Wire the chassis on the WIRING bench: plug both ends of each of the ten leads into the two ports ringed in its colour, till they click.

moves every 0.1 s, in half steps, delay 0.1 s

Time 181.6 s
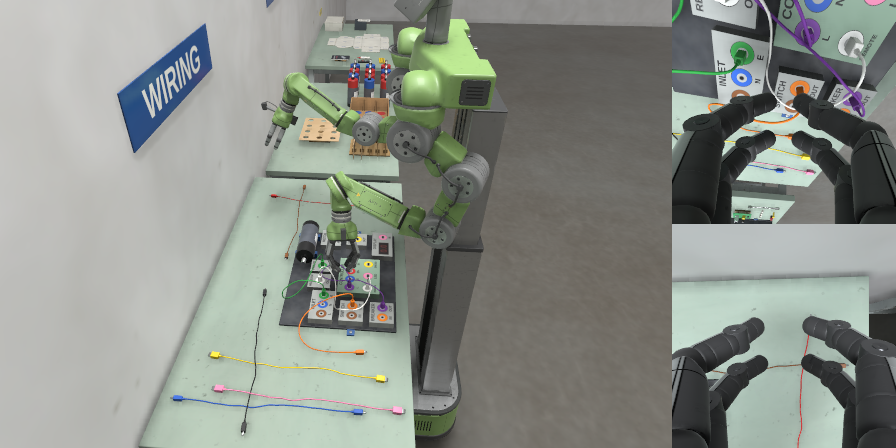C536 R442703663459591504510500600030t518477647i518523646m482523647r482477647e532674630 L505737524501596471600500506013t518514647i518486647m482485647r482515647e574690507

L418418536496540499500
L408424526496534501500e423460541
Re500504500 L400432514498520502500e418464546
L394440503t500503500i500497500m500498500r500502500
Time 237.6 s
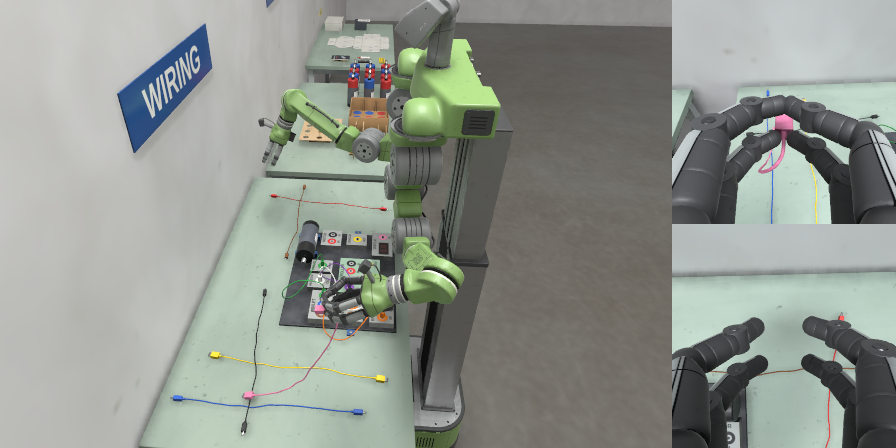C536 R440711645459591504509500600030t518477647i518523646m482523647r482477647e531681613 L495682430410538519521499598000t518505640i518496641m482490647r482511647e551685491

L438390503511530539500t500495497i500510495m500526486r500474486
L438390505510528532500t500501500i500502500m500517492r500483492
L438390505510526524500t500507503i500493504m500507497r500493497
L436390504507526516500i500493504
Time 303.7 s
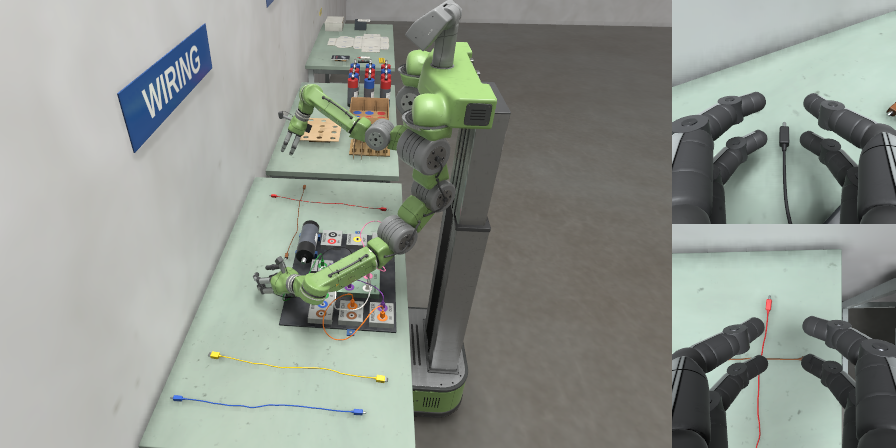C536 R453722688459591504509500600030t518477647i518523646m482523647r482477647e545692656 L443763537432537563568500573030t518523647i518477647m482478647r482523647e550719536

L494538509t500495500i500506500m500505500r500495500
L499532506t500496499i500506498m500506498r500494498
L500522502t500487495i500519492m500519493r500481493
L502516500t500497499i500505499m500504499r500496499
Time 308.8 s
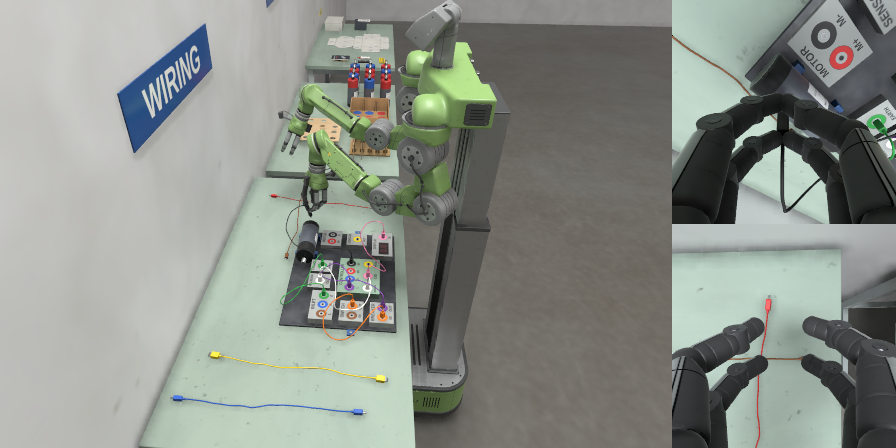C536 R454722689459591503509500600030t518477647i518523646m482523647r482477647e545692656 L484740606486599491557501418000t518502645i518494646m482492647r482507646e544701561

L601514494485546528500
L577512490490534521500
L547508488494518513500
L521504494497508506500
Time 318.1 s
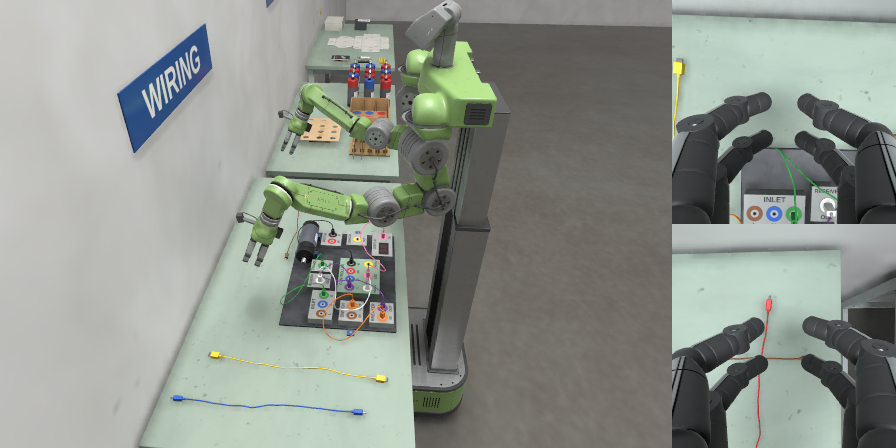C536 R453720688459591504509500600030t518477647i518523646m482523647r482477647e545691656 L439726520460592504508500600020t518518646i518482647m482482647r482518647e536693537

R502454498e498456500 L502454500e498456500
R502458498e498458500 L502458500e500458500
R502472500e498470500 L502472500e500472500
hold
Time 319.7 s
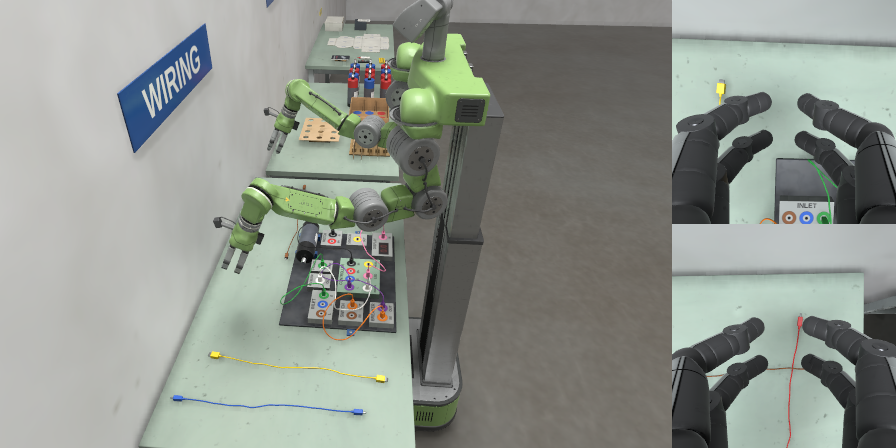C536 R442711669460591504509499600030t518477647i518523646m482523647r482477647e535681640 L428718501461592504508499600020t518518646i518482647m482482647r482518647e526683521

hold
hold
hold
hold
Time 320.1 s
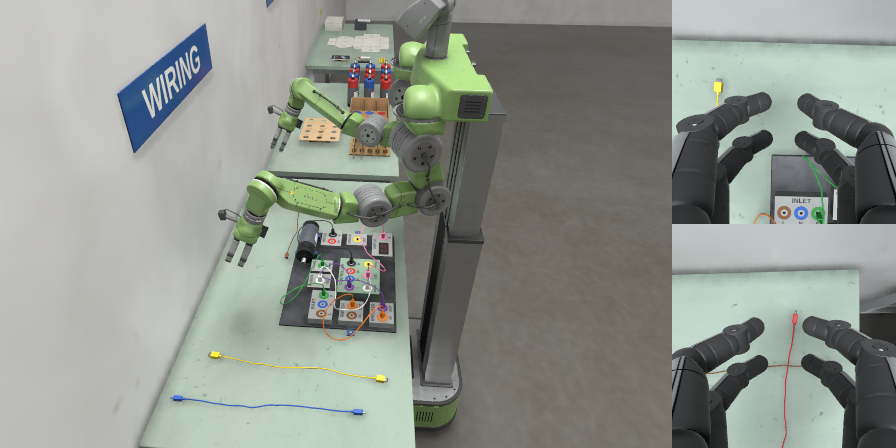C536 R445711675459591503509501600030t518477647i518523646m482523647r482477647e535681640 L431715506459591503509501600020t518518646i518482647m482482647r482518647e526683521

hold
hold
hold
hold
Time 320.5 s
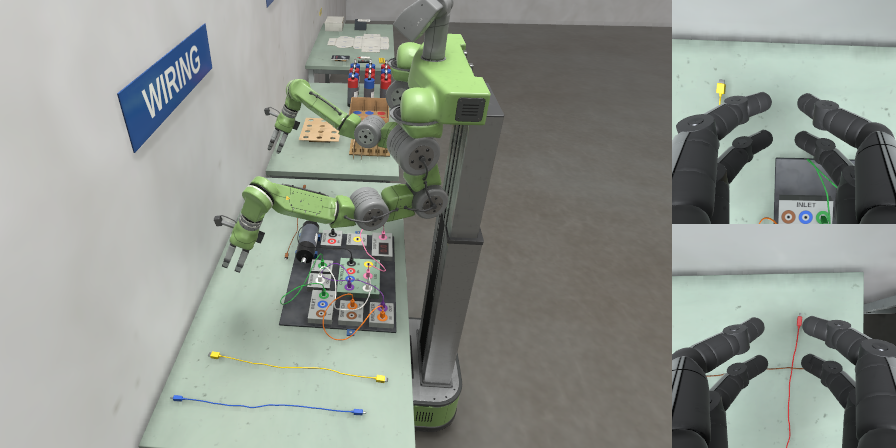C536 R443711671459591504509500600030t518477647i518523646m482523647r482477647e535681639 L429717503460592504508500600020t518518646i518482647m482482647r482518647e526683521

Re498498502 L509490483500516502500t500502500i500498500m500497500r500502500e488508486
Re498496502 L508492455500534500500t500505500i500495500m500495500r500505500e477514471
Re498496500 L513494429500548500500e471508458
L521496417498556498500e477492451
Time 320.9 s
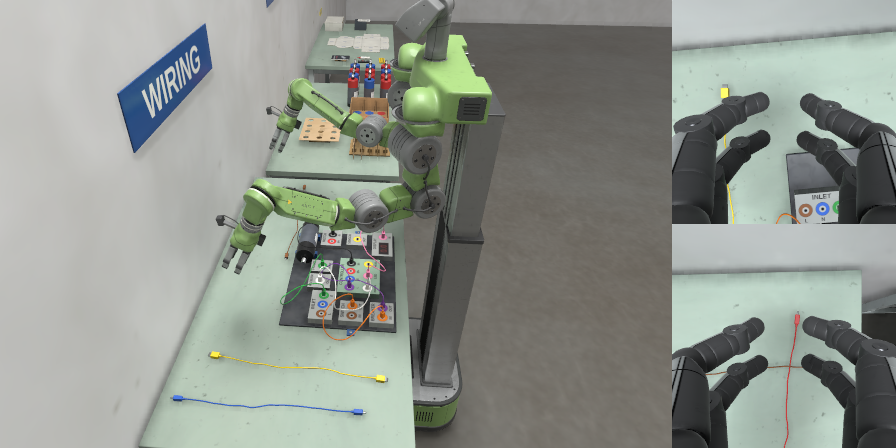C536 R444711673459591503509500600030t518477647i518523646m482523647r482477647e535680639 L431715498461591510525500597026t518521646i518479647m482479647r482521647e524685518

L536504413497558495500e477482449
Re496506501 L547508419495558493500e483476450
L556514429494558491500
L558518440488556488500
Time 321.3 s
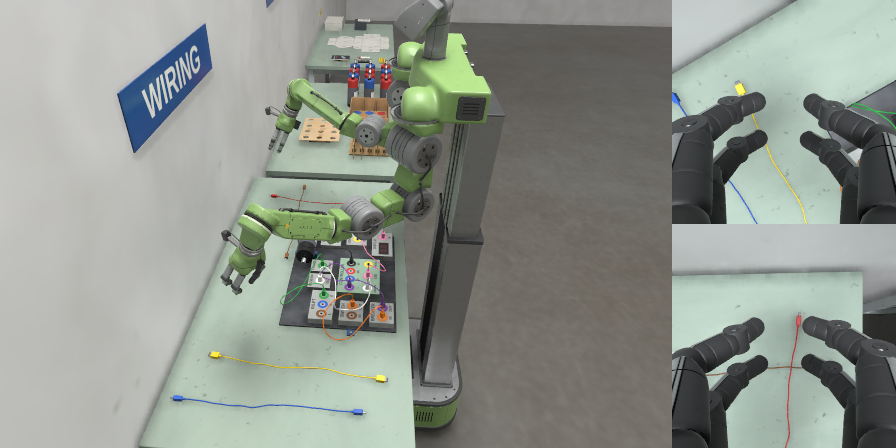C536 R444711672459591504509500600030t518477647i518523646m482523647r482477647e535680639 L439717480471593523563500578030t518523646i518477647m482478647r482523647e519682507

L556522447482556487500
L557524456478554486500
L558526462476552485500e502506500
L559528466474552487500e510512510
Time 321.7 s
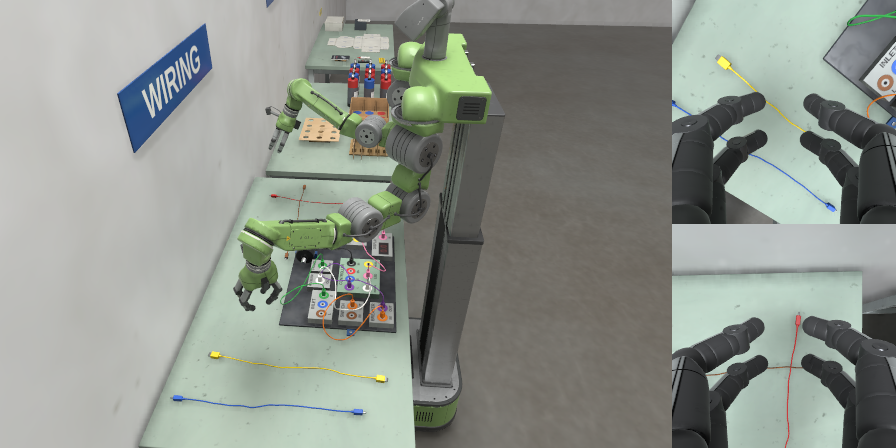C536 R444711672459591504509500600030t518477647i518523646m482523647r482477647e535681639 L451722469489598519589501546030t518523646i518477647m482478647r482523647e518680502

L561528468473554491500e525520519
L565530469473554493500
L566530472474554497500
L570534472478554500500
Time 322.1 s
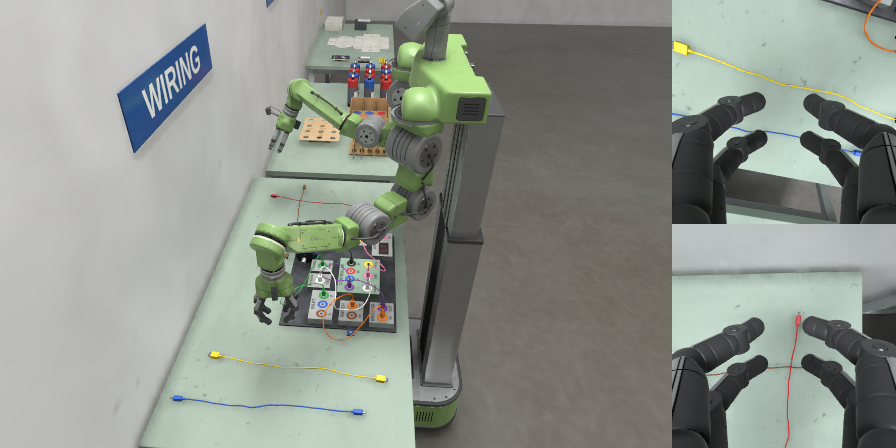C536 R444711672459591504509500600030t518477647i518523646m482523647r482477647e535681639 L464729461499600501600501507030t518523646i518477647m482478647r482523647e523685505

L573536471484552501500
L574538471488552500500
L581540470494554499500
L583540471500554498500
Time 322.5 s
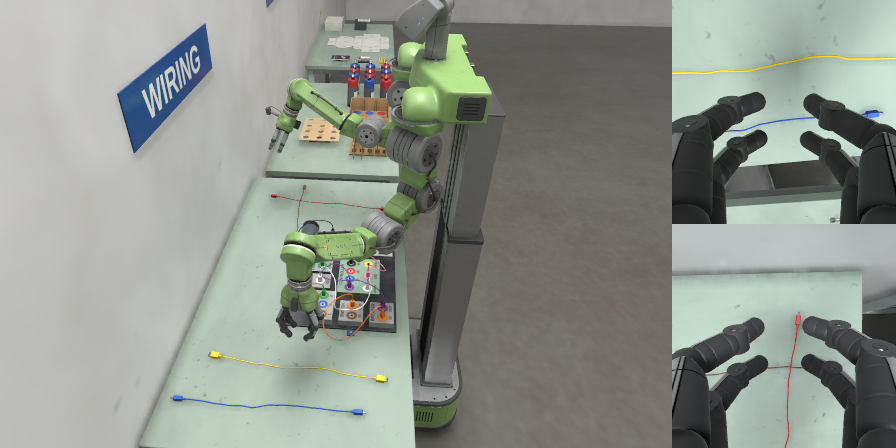C536 R444711672459591504509500600030t518477647i518523646m482523647r482477647e535681639 L480736455496600491595501469030t518523646i518477647m482478647r482523647e534698510

L582540472507554493500
L580538476514556488500
L573534479519554483500
L566532482522550478500
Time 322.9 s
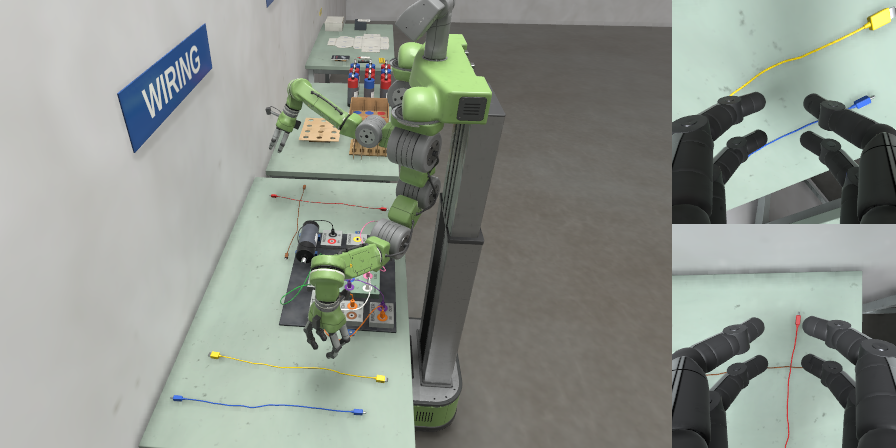C536 R444711672459591503509500600030t518477647i518523646m482523647r482477647e535681639 L497745449499600500575500434030t518523646i518477647m482478647r482523647e541703510

L555528486522546471500
L549526489523544466500
L544522492521542461500
L540520495518540459500
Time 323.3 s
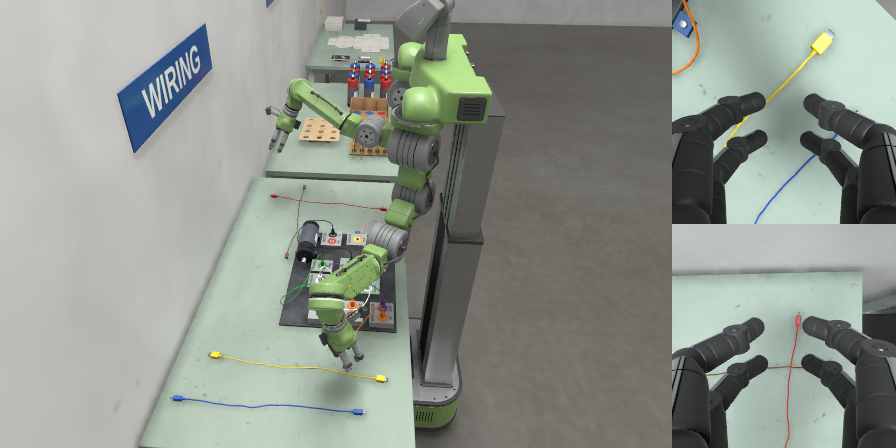C536 R444711672459591504509500600030t518477647i518523646m482523647r482477647e535681639 L509751447524596513548500412030t518523646i518477647m482478647r482523647e538700503

L535520500516538456500
L532520502515534454500
L530520503511532453500
L527520507507532452500
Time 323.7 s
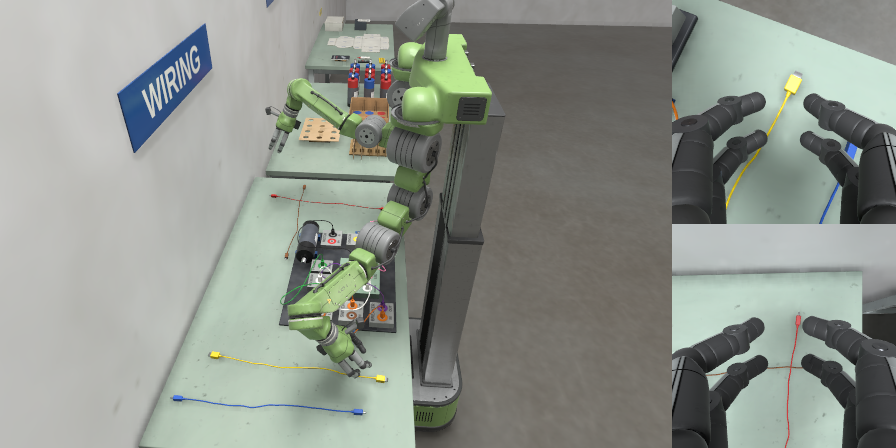C536 R444711672459591504509500600030t518477647i518523646m482523647r482477647e535681639 L518756446557581514523500403030t518523646i518477647m482478647r482523647e531697498

L525520509505532450500
L524522511504530448500
L522524514500528447500
L521522516497528451500
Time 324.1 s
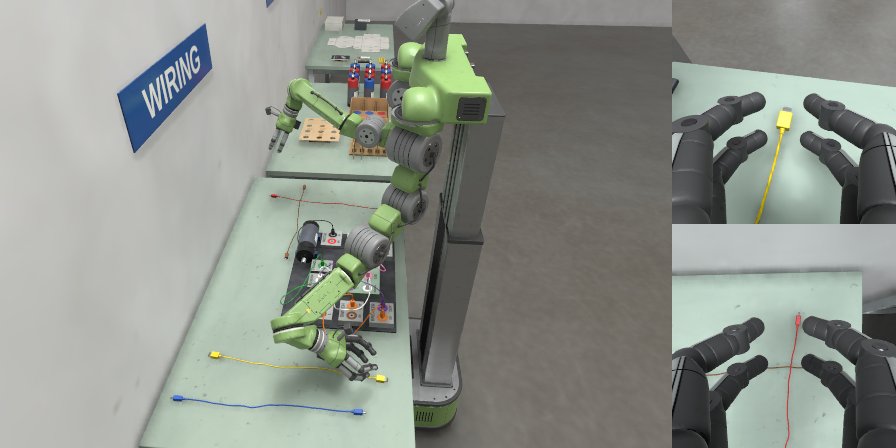C536 R444711672459591504509500600030t518477647i518523646m482523647r482477647e535681639 L523759447582557502503500400030t518523646i518477647m482478647r482523647e524700498

L516516511496520465500
L511508508498512479500
L506502503498506491500
hold
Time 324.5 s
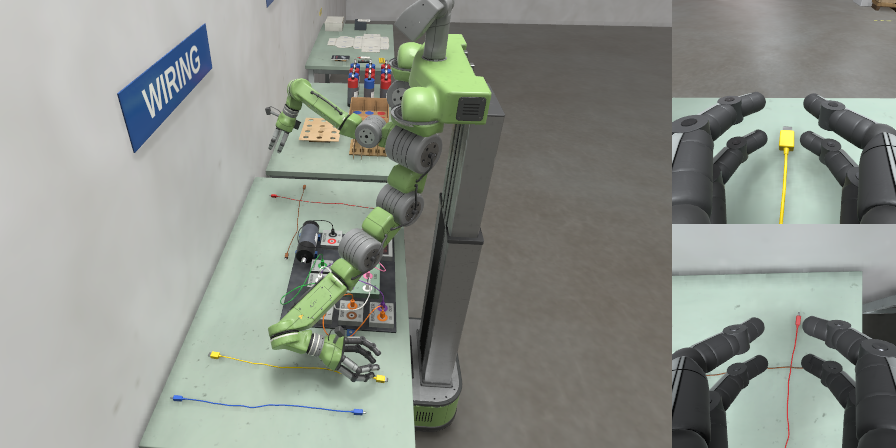C536 R444711672459591504509500600030t518477647i518523646m482523647r482477647e535681639 L526762449594531488487500401030t518523646i518477647m482478647r482523647e519704499

L502500500500500500500
hold
hold
Le488468490
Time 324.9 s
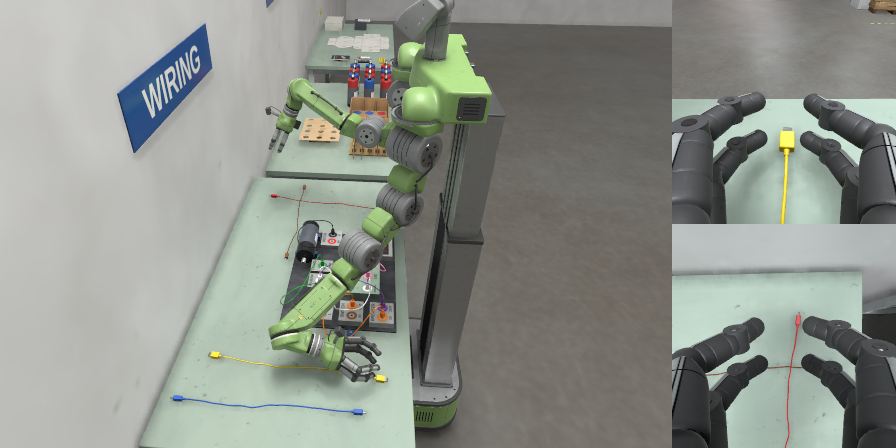C536 R444711672459591504509500600030t518477647i518523646m482523647r482477647e535681639 L526762449594531487487500401030t518523646i518477647m482478647r482523647e519705500

Le488468490
Le489472492
L504498501
L506508499500502500500t500495500i500505500m500504500r500495500e491488492
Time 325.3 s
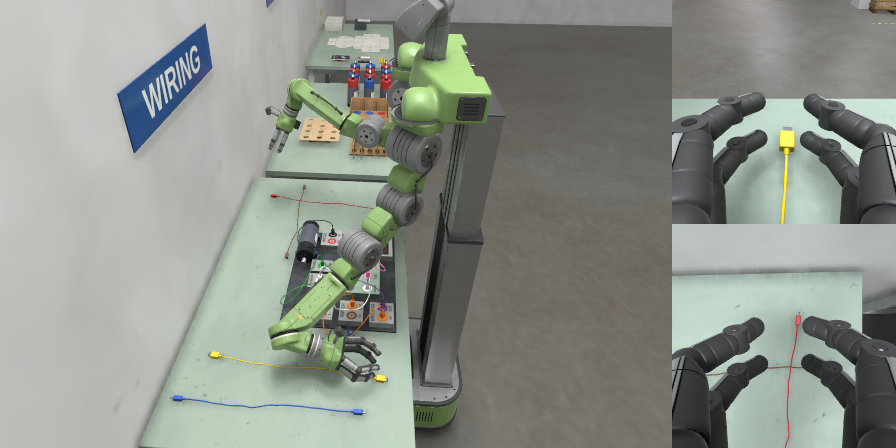C536 R444711672459591504509500600030t518477647i518523646m482523647r482477647e535681639 L526762449594531487487500401030t518523646i518477647m482478647r482523647e519704499

L509528496500506500500e491498494
L509538494502508500500t500499500i500502500m500502500r500499500
L507536497t500493498i500512496m500513496r500488496
L502526498t500499500i500501500m500501500r500499500
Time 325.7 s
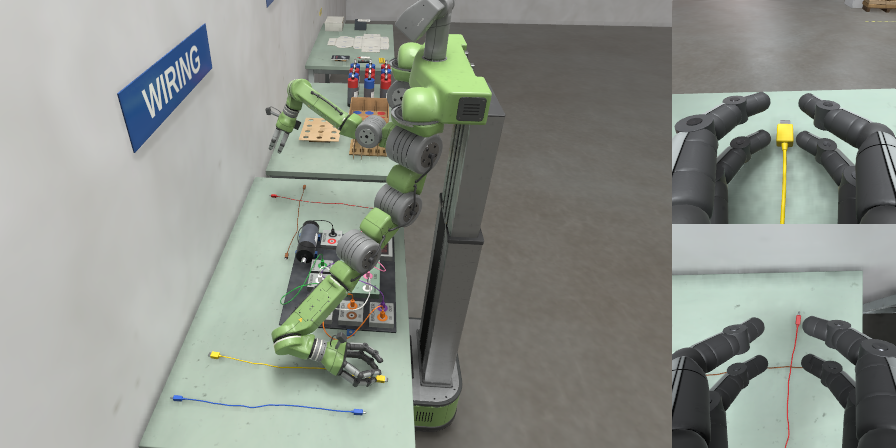C536 R444711672459591504509500600030t518477647i518523646m482523647r482477647e535681639 L528768448594531484483501401022t518519646i518481647m482481647r482519647e518704498

L502520500t500494498i500508497m500508497r500492497
L502512500t500502501i500496501m500495501r500504501
Li500496501r500504501
Li500495502
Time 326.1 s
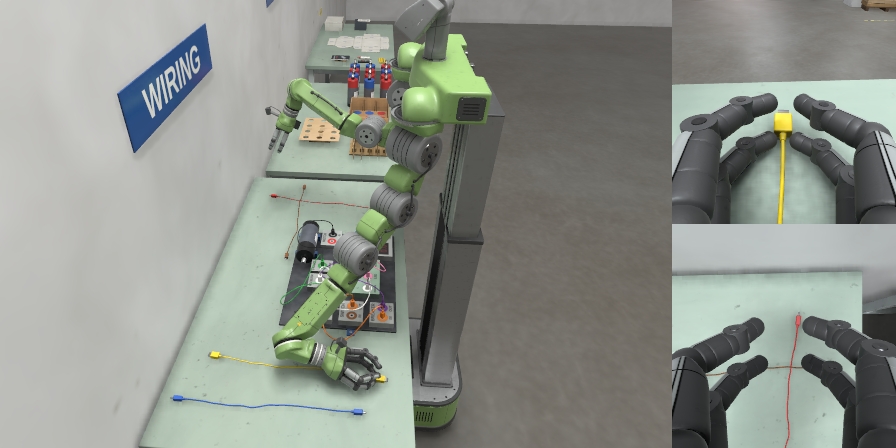C536 R444711672459591504509500600030t518477647i518523646m482523647r482477647e535681639 L528772448594531484483500401014t518516646i518486645m482486645r482514645e516705496

Lm500494502r500506503
hold
Lm500494502r500506502
L504500501r500506502
Lt500495500i500505500m500503501r500497501
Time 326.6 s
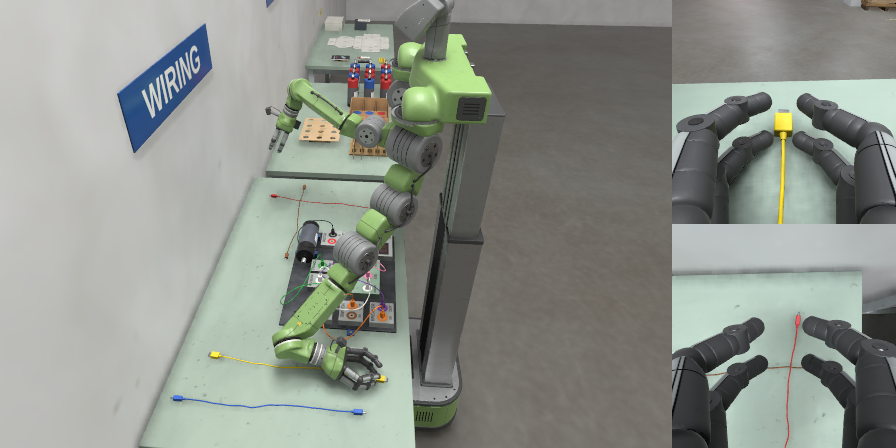C536 R444711672459591504509500600030t518477647i518523646m482523647r482477647e535681639 L528772448594531484483500402020t518518646i518482647m482483646r482516646e516705496

hold
Lt500495500i500505500m500506500r500494500
Lt500495500i500505500m500507499r500493499
Lt500496500i500505500m500507499r500493499
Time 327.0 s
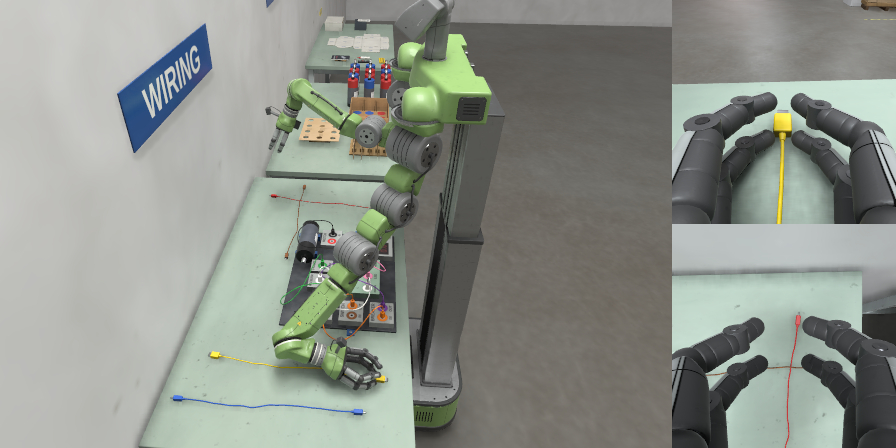C536 R444711672459591504509500600030t518477647i518523646m482523647r482477647e535681639 L528771448594531484483500402009t518512646i518487647m482485647r482514647e516705497

Lt500495500i500505500m500506499r500493499
Lt500495500i500505500m500506500r500494499
Lt500496500i500505500m500501500r500498499
Lt500492496i500514493m500515493r500484493
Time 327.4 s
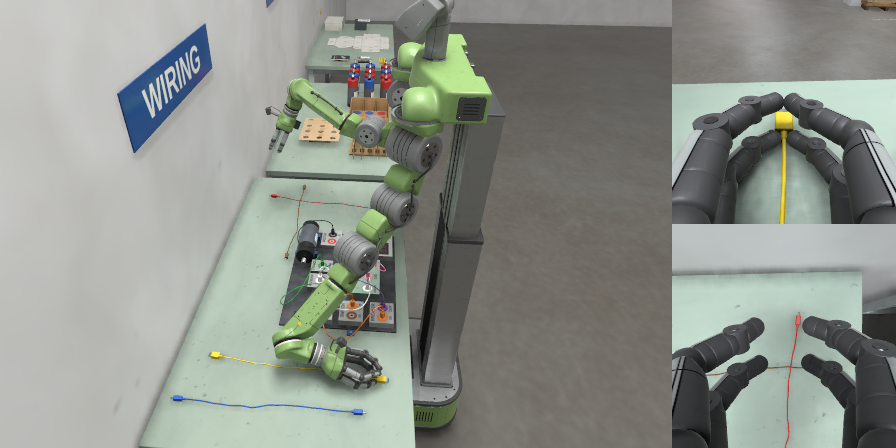C536 R444711672459591504509500600030t518477647i518523646m482523647r482477647e535681639 L528771448594531484483500402000t518506647i518492647m482490647r482511647e516705497

Lt500479486i500532478m500534478r500465478
Lt500483489i500526483m500528483r500470483
Lt500491495i500515492m500519490r500479490
Lt500499498i500504497m500509495r500489495
Lt500502499i500500499m500505497r500493497
Li500500499
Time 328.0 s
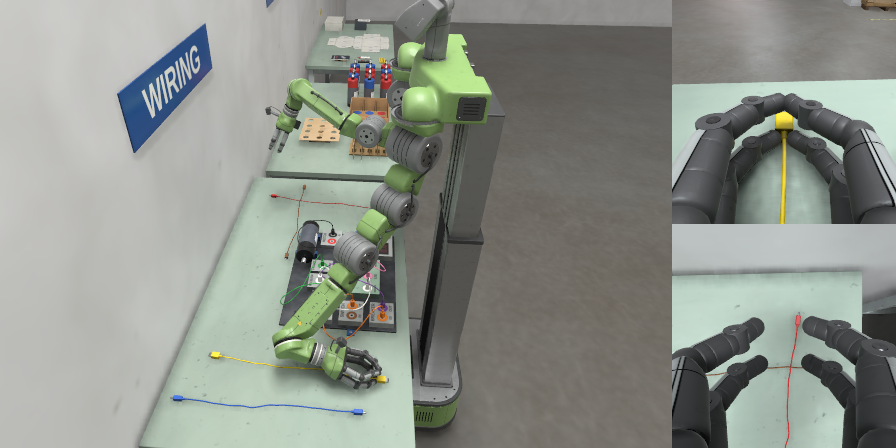C536 R444711672459591504509500600030t518477647i518523646m482523647r482477647e535681639 L528771448594531484483500401000t518506645i518495646m482490647r482511647e516705497

hold
Lt500494498i500508496m500513494r500486494
Lt500479488i500529481m500534479r500465478
L504496503t500472481i500537470m500543467r500456466
L504490503t500480487i500529480m500537476r500462475
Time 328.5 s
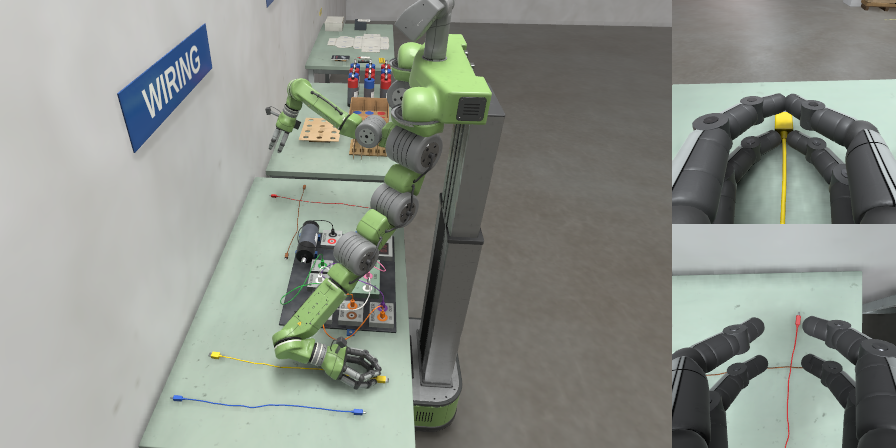C536 R444711672459591504509500600030t518477647i518523646m482523647r482477647e535681639 L528771448594531484483500401000t518506644i518495644m482490647r482511647e516705497

L502478502t500487492i500520487m500529483r500470482
L502462502t500494496i500511494m500520490r500479489
L502462500500496502500t500501499i500501499m500511495r500489495
L502474500499490504500t500504501i500496502m500506498r500493498
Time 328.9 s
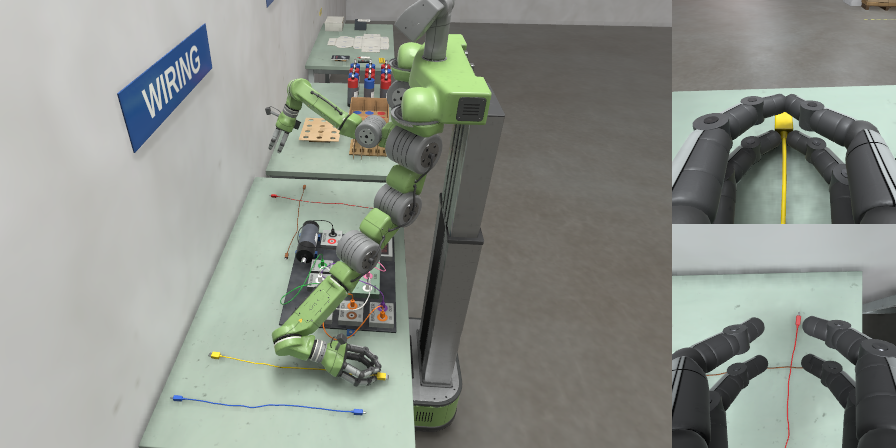C536 R444711672459591504509500600030t518477647i518523646m482523647r482477647e535681639 L528767448594531484483501401000t518506644i518495644m482490647r482511647e519704499

L502484498500480510500r500493497
L500484498500466520500
L500480498499454528500t500487494i500518490m500525487r500475487e500454453
L502476498498448530500t500472482i500537471m500543468r500457468
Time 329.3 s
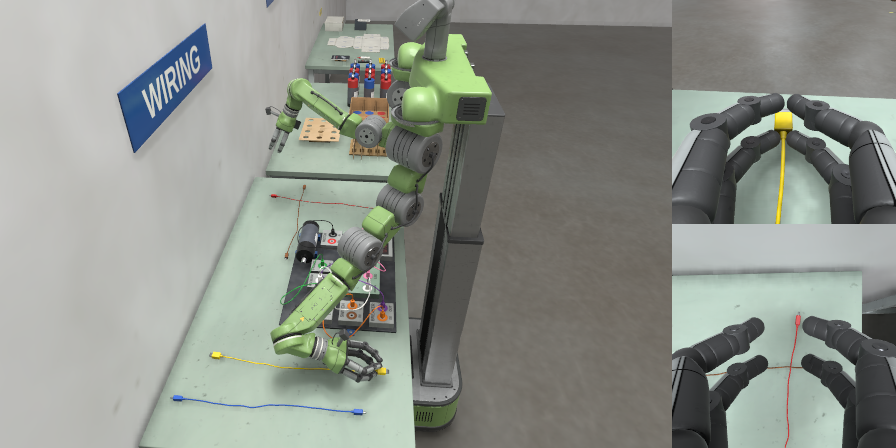C536 R444711672459591504509500600030t518477647i518523646m482523647r482477647e535681639 L528763448593537494493500400001t518510644i518492645m482489647r482510647e518699495

L502476500495448530500t500466474i500544457m500552451r500448451
Re498502500 L504476503493448529500t500472478i500538465m500549458r500452458e528462471
L501476504489448528500t500479484i500532474m500543467r500457467
L501478504487448528500t500485490i500524483m500537476r500464476
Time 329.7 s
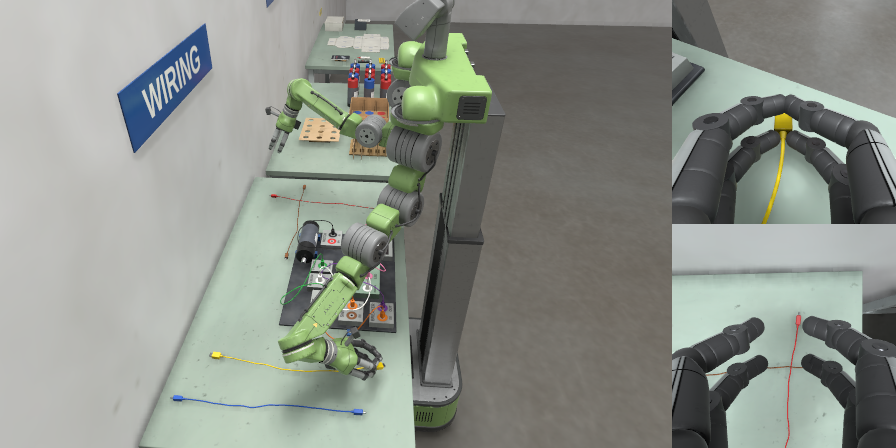C536 R444711672459591504509500600030t518477647i518523646m482523647r482477647e535681639 L527759449576559528535500406000t518505642i518496643m482489647r482510647e522689487

L499476506483448525500t500491494i500516490m500529483r500471483
L499476508482446523500t500498498i500507496m500520490r500480490e545488512
L499476508482446521500t500504502i500497502m500510496r500490496
L499476508480448519500t500506502i500493503m500506497r500494497
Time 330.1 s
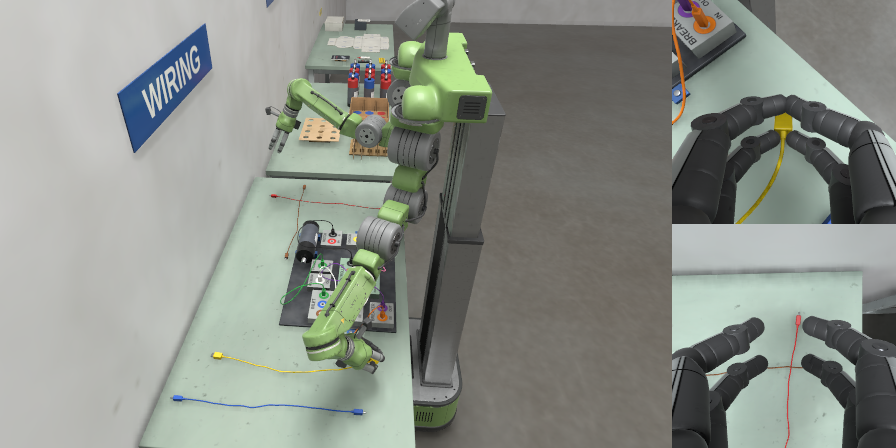C536 R444711672459591504509500600030t518477647i518523646m482523647r482477647e535681639 L526755450548576544568499427000t518507642i518496642m482489647r482510647e531683487

L496476509479446516500e540496536
L494476509477446512500t500489494i500515491m500525487r500475487e537506543
L492474509478446510500t500472483i500537472m500543469r500458469e532508547
L488472508476446508500t500466474i500544458m500552451r500448451e528506548
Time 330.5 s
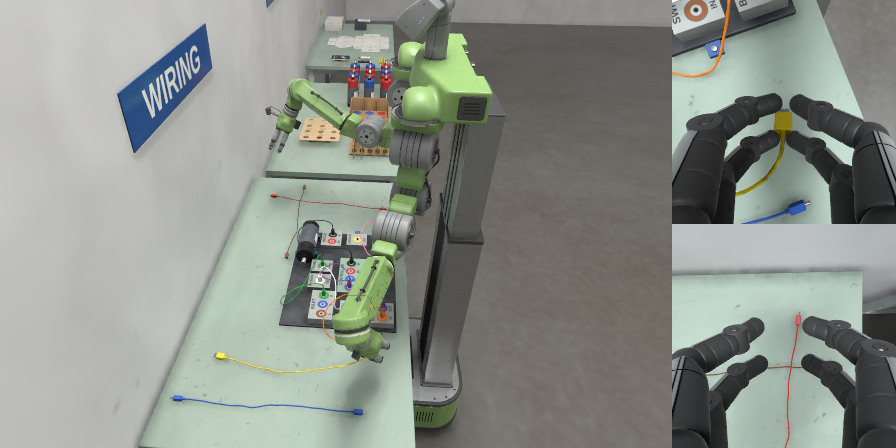C536 R444711672459591504509500600030t518477647i518523646m482523647r482477647e535681639 L524750452520587544591500459000t518509643i518493643m482489647r482510647e540683494

Re500500500 L488474508479444504500t500473481i500537469m500549459r500452459e525512549
L486472508482444501500t500480486i500530477m500544467r500457468
L484468507484442501500t500486491i500523485m500537476r500464476
L481466505486442499500t500492496i500515492m500529484r500472484
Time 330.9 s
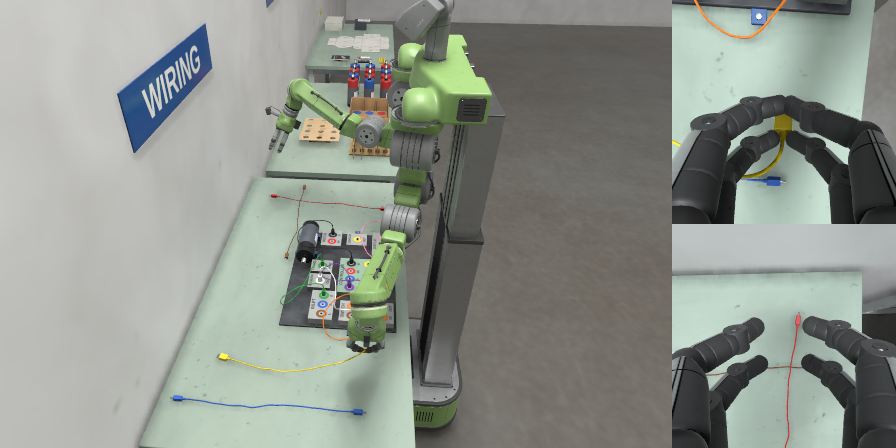C536 R444711672459591504509500600030t518477647i518523646m482523647r482477647e535681639 L520745453501594533600500499000t518505641i518496642m482489647r482510647e546684505

L479464504490442498500t500498499i500506497m500520490r500481490
L477462504494442497500t500505502i500496503m500510496r500490496
L477460502500442500500t500507503i500493504m500506498r500494498
L476458500506444503500t500505502
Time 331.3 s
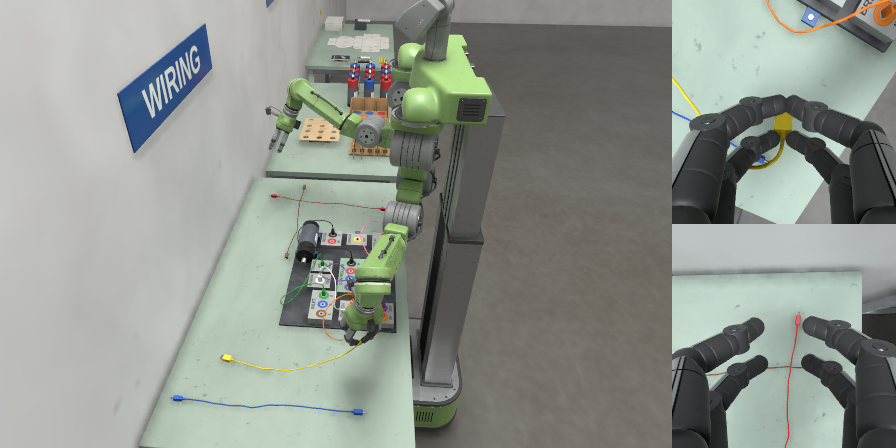C536 R444711672459591504509500600030t518477647i518523646m482523647r482477647e535681639 L515737454490597522591500541000t518508642i518495643m482489647r482510647e548687511

L476456498511444508500t500489495i500516491m500525487r500476487
L474454497514444513500t500471482i500537471m500543468r500458468
L474452499517446519500t500465474i500544457m500552451r500449451
L474448499517450528500t500473480i500536468m500549458r500452458
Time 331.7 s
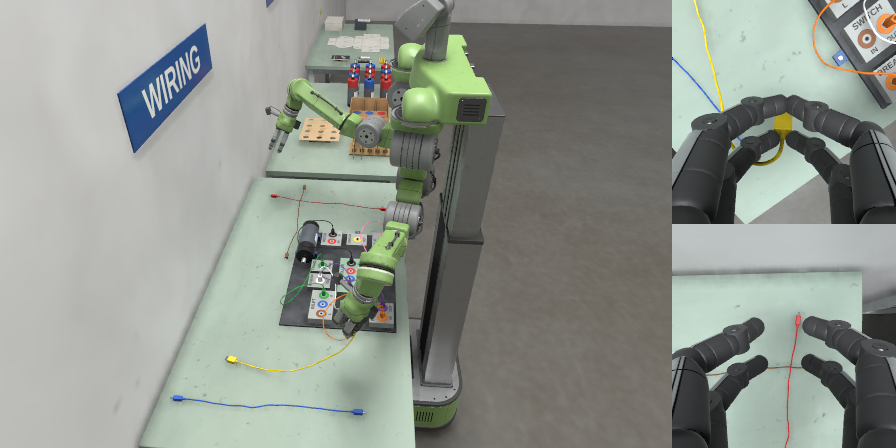C536 R444711672459591504509500600030t518477647i518523646m482523647r482477647e535681639 L509727453476595521566500575000t518506642i518496642m482489647r482510647e548687511

L474448499518452534500t500479486i500530477m500544467r500457468
L473448501519456538500t500486491i500523485m500537476r500464476
L473450503517462542500t500492495i500514492m500529483r500472484
L471448503514466547500t500498498i500505497m500520490r500481490
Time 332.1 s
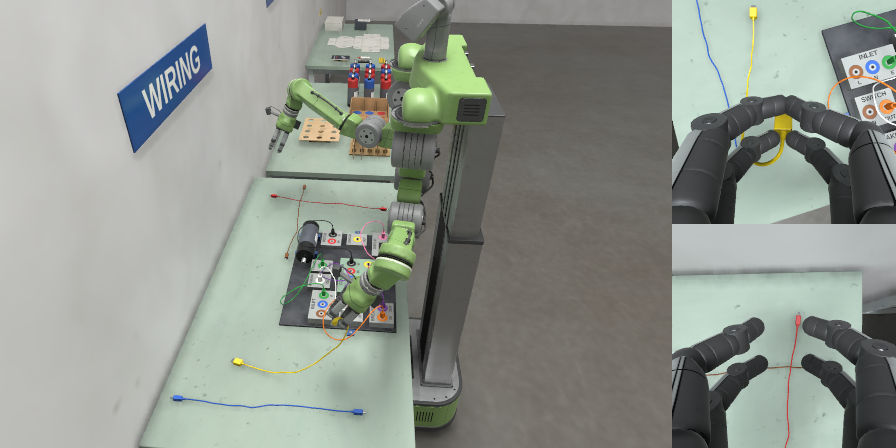C536 R444711672459591504509500600030t518477647i518523646m482523647r482477647e535681639 L502716453448583520536500593000t518506641i518496642m482489647r482510647e550688512

L466446506511470551500t500504502i500496503m500510496r500490496
L460442509510474555500t500506503i500492504m500506498r500494498
L451434509510484557500t500505502m500506497
L439426511508496558500t500489495i500515491m500525487r500476487
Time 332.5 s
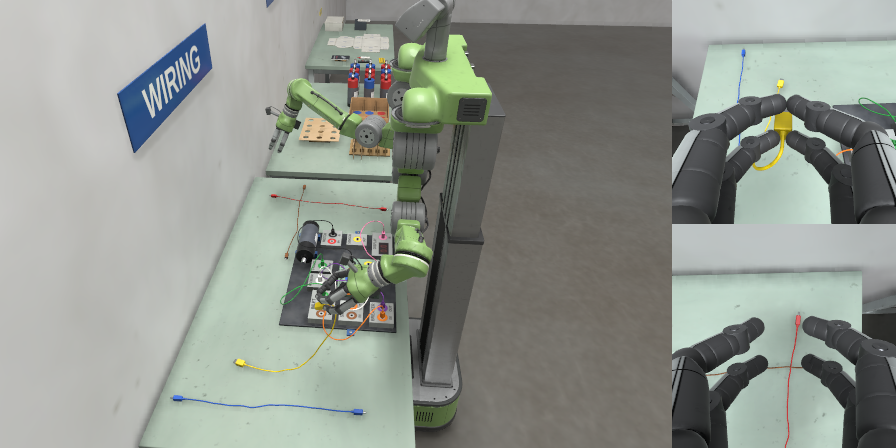C536 R444711672459591504509500600030t518477647i518523646m482523647r482477647e535681639 L493704454418557511513500599002t518510643i518493644m482489647r482510647e553692520

L426418513506508556500t500472483i500538471m500543468r500458468
L416414513507520548500t500465474i500545457m500552450r500448450
L408412512507532538500t500473480i500536468m500549458r500452458
L405412509507540528500t500480486i500530477m500543467r500457467
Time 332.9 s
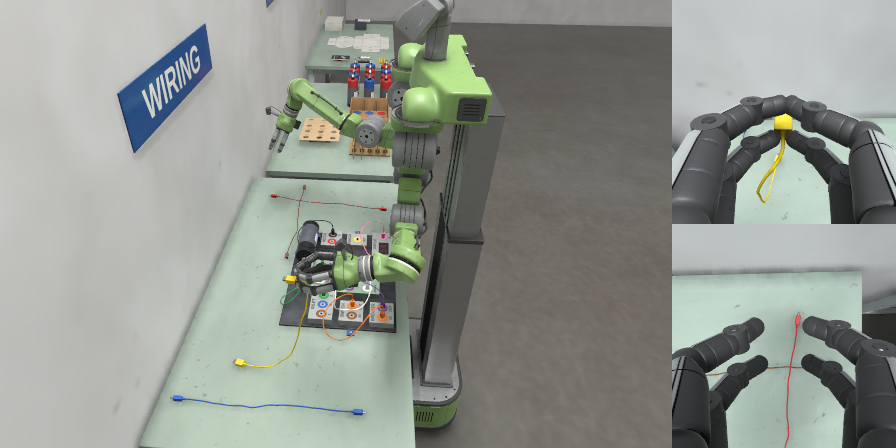C536 R444711672459591503509500600030t518477647i518523646m482523647r482477647e535681639 L477685457404521517518500598000t518505641i518496641m482489647r482510647e552695518

L402412510505544519500t500486491i500523485m500537476r500464476
L400412512502544511500t500492495i500515491m500529483r500472483
L398410514499540504500t500498499i500506498m500520490r500480490
L397410516498536498500t500505502i500496503m500510496r500490496
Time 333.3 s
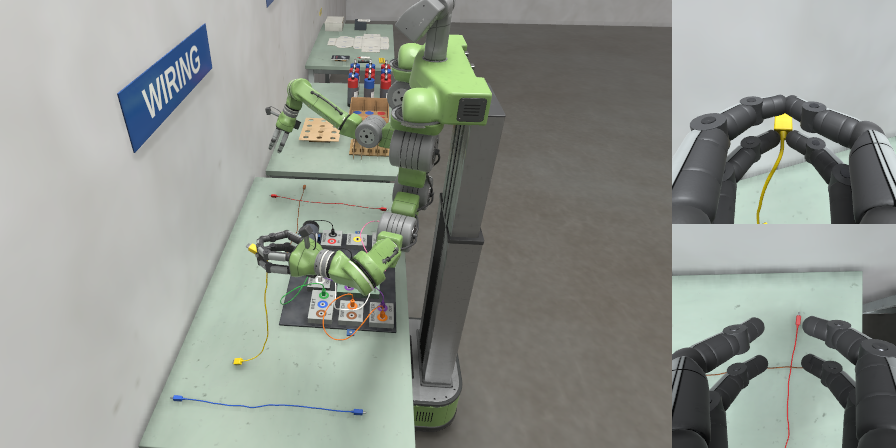C536 R444711672459591504509500600030t518477647i518523646m482523647r482477647e535681639 L456667460412506547547500588000t518506641i518496642m482489647r482510647e541688497

L410422516497530495500t500506503i500493504m500506498r500494498
L438444515496520497500t500505502
L468470510496510497500t500489494i500515491m500525486r500475486
L491486506t500472483i500537472m500543468r500457468
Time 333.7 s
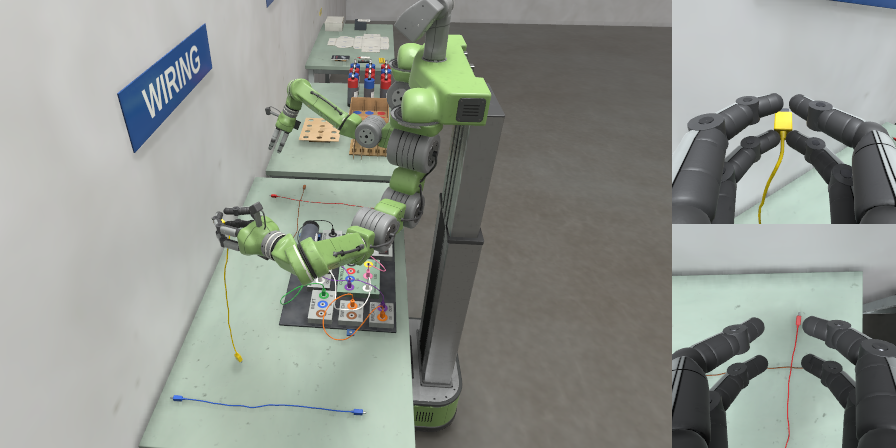C536 R443711672459591504509500600030t518477647i518523646m482523647r482477647e535681639 L438651463425507565565499576006t518512644i518490645m482489647r482510647e525673483

Lt500465474i500544457m500552450r500448450
Lt500473481i500536468m500549458r500452458
Lt500480486i500530477m500543467r500457467
Lt500486491i500523485m500537476r500464476
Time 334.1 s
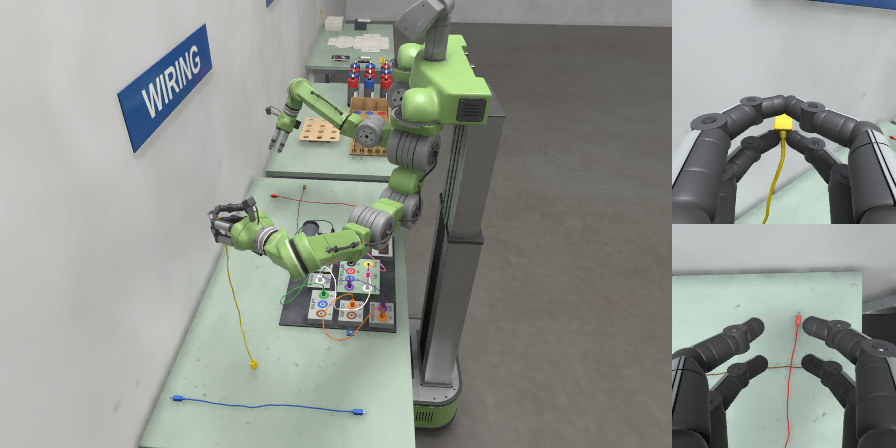C536 R444711672459591504509500600030t518477647i518523646m482523647r482477647e535681639 L437650463426509566566500575000t518505641i518496642m482489647r482510647e523671482

Lt500492495i500515491m500529483r500472483
L499498504t500499499i500506498m500520490r500480490
Lt500505502i500496503m500510496r500490496
Lt500506503i500493504m500506498r500494498
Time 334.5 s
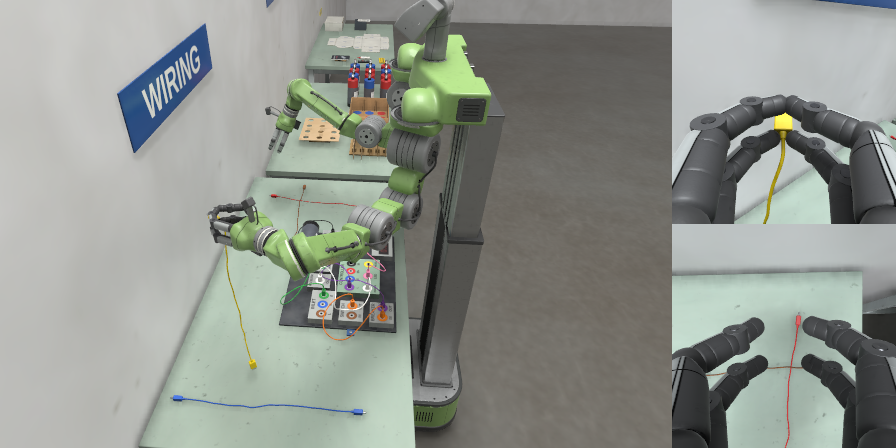C536 R444711672459591504509500600030t518477647i518523646m482523647r482477647e535681639 L436650463425509566566500575000t518507641i518496642m482489647r482510647e523671482

Lt500505502m500506497r500494497
Lt500489495i500515491m500525487r500475487
Lt500472483i500537471m500543468r500457468
Lt500465474i500544457m500552450r500448450 B499500500
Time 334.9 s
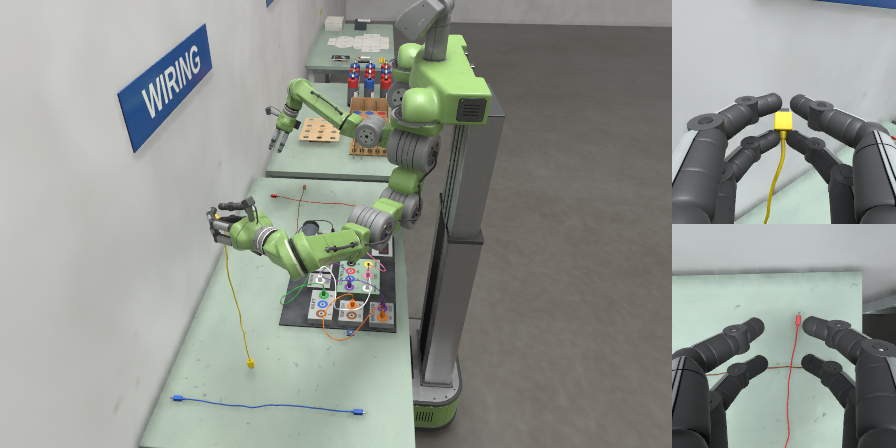C536 R444711672459591504509500600030t518477647i518523646m482523647r482477647e535681639 L436650463425509566566500575000t518510643i518493644m482489647r482510647e523671482

Lt500472480i500537467m500550457r500451456 B493500500
Lt500478485i500531476m500545466r500456465 B483500500
Lt500485490i500524484m500538474r500462474 B471500500
Lt500491494i500516490m500531482r500470482 B461500501
